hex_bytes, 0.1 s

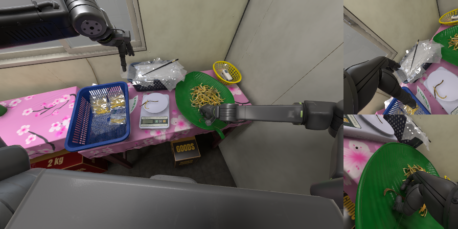R 176 566 343, 0 100 0, -38 0 92, 8, tips 14 25 90, 15 54 92, 5 36 62, -8 34 55, -18 34 49. L -168 276 422, 0 100 0, -9 0 -100, 81, tips 13 10 103, 18 -89 104, 3 -90 105, -11 -90 102, -24 -88 86. Camera 573, 0 84 54, 100 0 0

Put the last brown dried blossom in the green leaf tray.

8037FB7E1800800800E55800800800800800800800800800800800800800800800800800800800800800000800800800800800800800800800800800800800800800
